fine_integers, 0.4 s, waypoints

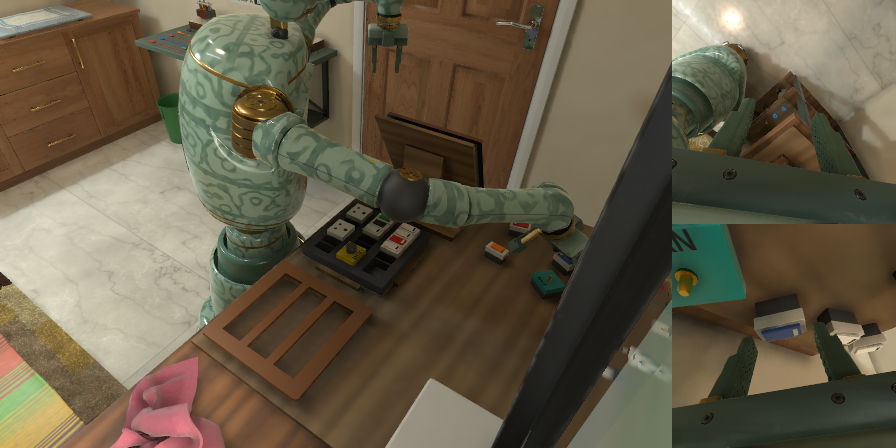R 763 -288 59, 52 25 -82, -42 91 1, 57. L 381 319 241, 0 0 -100, 100 0 0, 57. Base. Camera 290 -1022 740, -4 77 -64, 100 4 -1
76338,-28793,5933,-5452,24744,1825,5672,38068,31852,24131,-22228,-22146,-21,5678,0,0,0

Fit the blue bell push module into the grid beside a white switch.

76338,-28793,4733,-5254,24839,1783,5672,38073,31923,24110,-22249,-22077,-136,5678,1,-2,8
